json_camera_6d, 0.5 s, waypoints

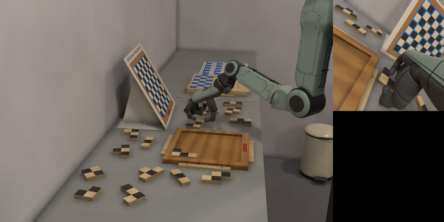R 142 43 1722, -4 94 35, -95 -14 27, 19, tips 23 29 129, 23 83 130, 8 52 89, -13 48 80. Base. Camera 660, 0 -94 -34
{"arm": {"position": [0.142, 0.043, 1.722], "rotation": [-0.296, 0.326, -0.898, -0.955, -0.136, 0.265], "gripper": 0.019, "thumb": [0.023, 0.029, 0.129], "index": [0.023, 0.083, 0.130], "middle": [0.008, 0.052, 0.089], "ring": [-0.013, 0.048, 0.080]}, "base": [0.000, 0.000, 0.000]}

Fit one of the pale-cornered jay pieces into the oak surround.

{"arm": {"position": [0.143, 0.042, 1.720], "rotation": [-0.296, 0.328, -0.897, -0.954, -0.138, 0.264], "gripper": 0.020, "thumb": [0.023, 0.030, 0.129], "index": [0.023, 0.083, 0.130], "middle": [0.008, 0.052, 0.089], "ring": [-0.013, 0.048, 0.080]}, "base": [0.020, 0.000, -0.016]}
